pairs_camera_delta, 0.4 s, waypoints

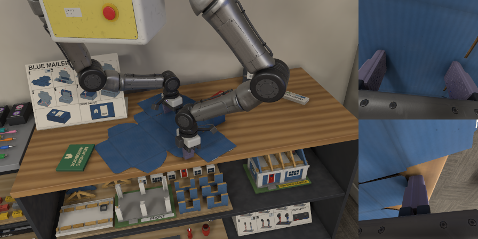R 36 135 1209, 3 84 54, 48 47 -75, 0. L -25 -22 1441, 9 81 58, -57 -43 70, 94. Base. Camera 824, -9 -81 -58

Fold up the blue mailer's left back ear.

R: position x=-4 y=-19 z=-1 rotation rx=-6.5 ry=-9.6 rz=+6.5 | L: position x=-1 y=+6 z=+4 rotation rx=+0.0 ry=-0.1 rz=+0.0 grip=+1
